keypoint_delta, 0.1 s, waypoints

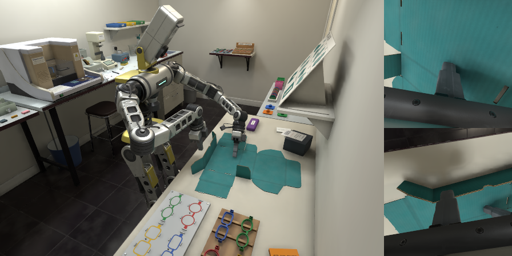R 30 632 949, 14 98 10, 33 -15 93, 0. L 212 721 1008, -18 82 -55, 29 58 77, 0. Base. Camera 736, -1 48 88, 100 2 0

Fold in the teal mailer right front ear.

R484543490473501487474505487 L495517498498503505498504505 B500500500
